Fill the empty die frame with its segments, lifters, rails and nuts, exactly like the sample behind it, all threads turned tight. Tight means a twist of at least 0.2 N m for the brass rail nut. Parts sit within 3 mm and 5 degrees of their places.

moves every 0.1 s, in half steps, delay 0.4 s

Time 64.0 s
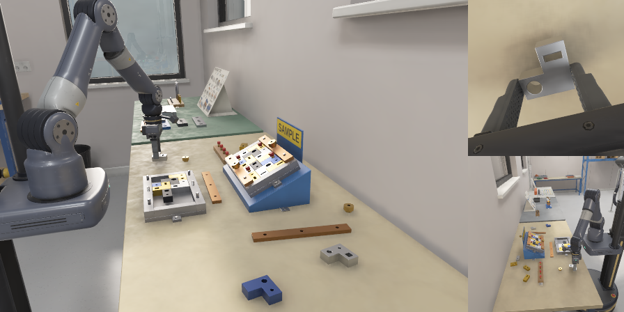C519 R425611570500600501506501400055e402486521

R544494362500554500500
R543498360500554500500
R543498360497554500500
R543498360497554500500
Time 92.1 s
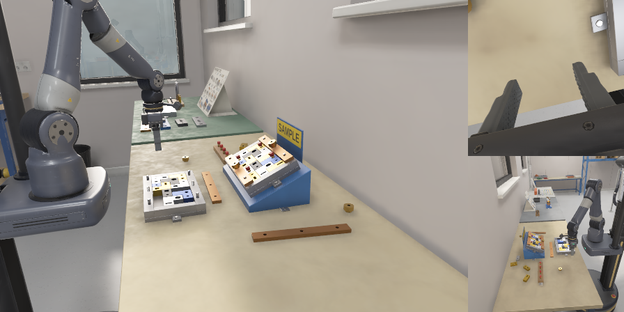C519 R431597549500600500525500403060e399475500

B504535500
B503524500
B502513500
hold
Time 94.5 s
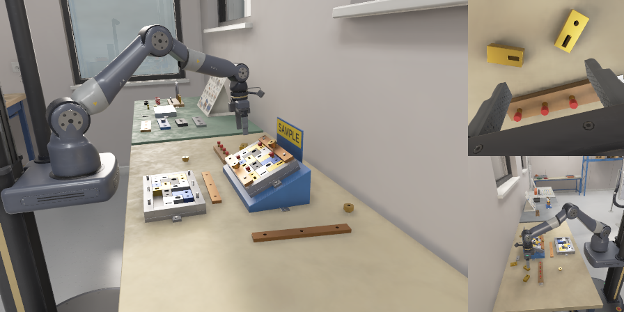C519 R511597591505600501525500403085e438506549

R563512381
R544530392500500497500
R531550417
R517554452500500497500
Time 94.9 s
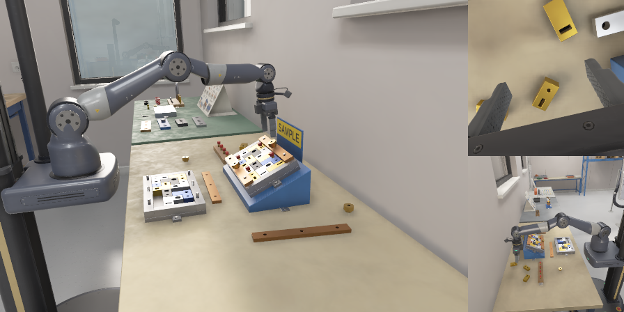C519 R536597578509600502525500403085e452526545

R508546477
R501526494500500497500
hold
hold
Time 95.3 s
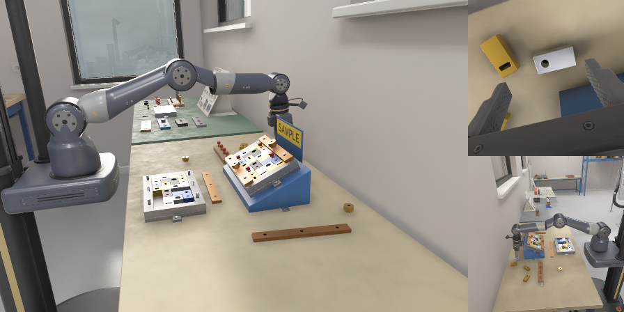C519 R545605557510599503525500403085e459532534

hold
hold
hold
R497498500
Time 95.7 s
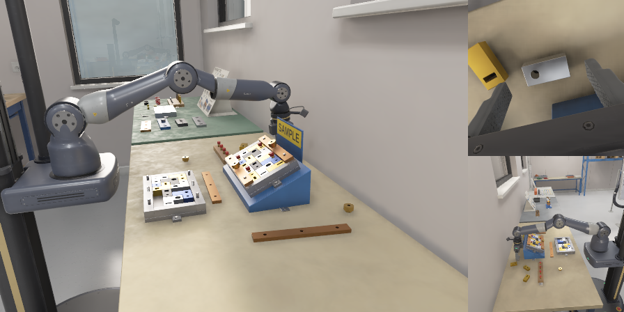C519 R546610556511599503525500403085e459534532

hold
R497498500
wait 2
R499516498500504500486
R499534498500506500480
R500534500
R500518500
R499508498
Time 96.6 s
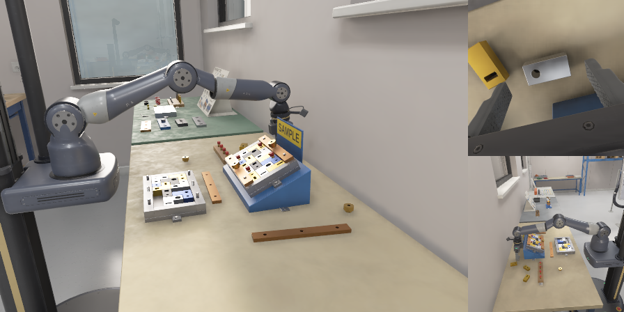C519 R546610556512599503525500403085e459534532

hold
hold
R497498500500500500460
R497498500500500500460
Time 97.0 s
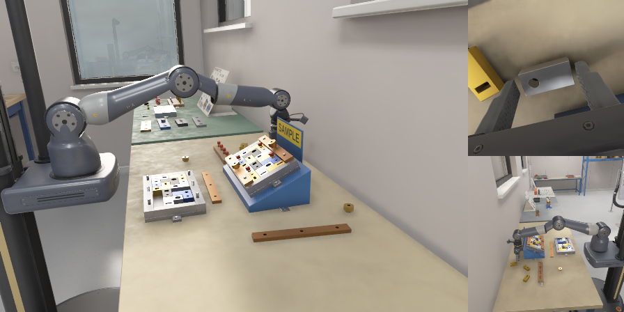C519 R546617556511599503523500403065e460537533

R499498498500500500460
R499498498500500500460
R499498498500500500490
R499498498500500500490
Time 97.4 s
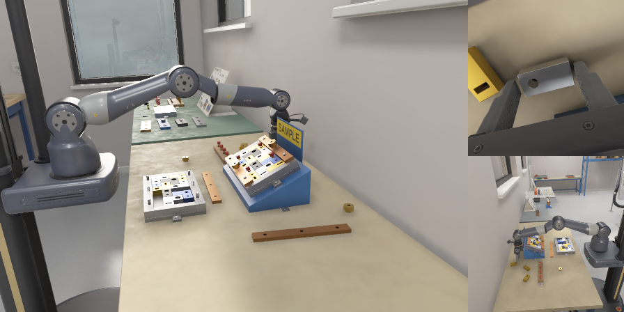C519 R546617556511599503523500403058e460537533

R499498498500500500490
hold
hold
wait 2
R497474500502504499500
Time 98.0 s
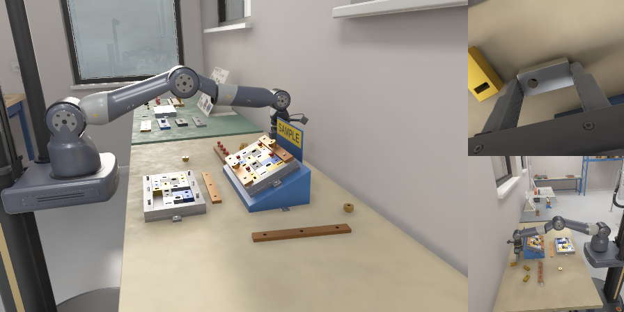C519 R546617556511599503523500403055e460538533

R497448502502510499500
R491432514501518502500
R486430528502524503500
R478440544502526503500
R473452555502528503500
R471468564502528503500
R470478567504528502500
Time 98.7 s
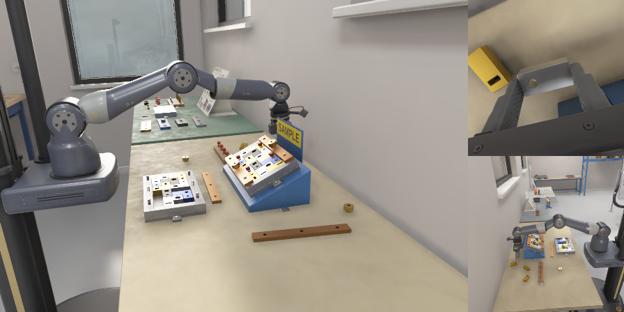C519 R546608558511599503515501401055e459533533

R470484570503530500500
R469488568504532499500
R468492571506532501500
R469494568506532501500
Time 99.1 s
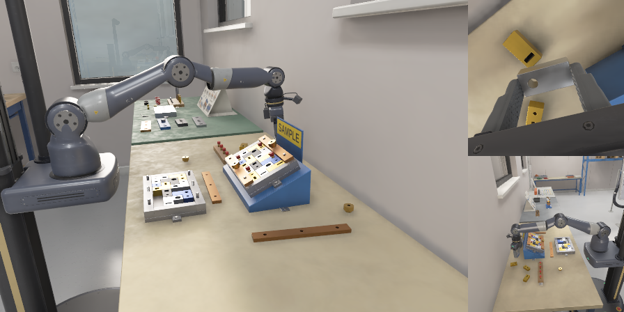C519 R541598569509600502494503400055e456530539

R463498565504532502500
R455496561502534503500
R443496547502534506500
R433498527502534509500
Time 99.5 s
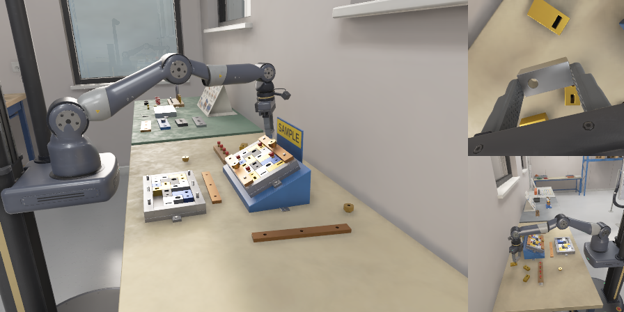C519 R534596585510600503471505405055e452529547

R430496500500534507500
R430496473501536504500
R437496452501536504500
R444496442501536504500
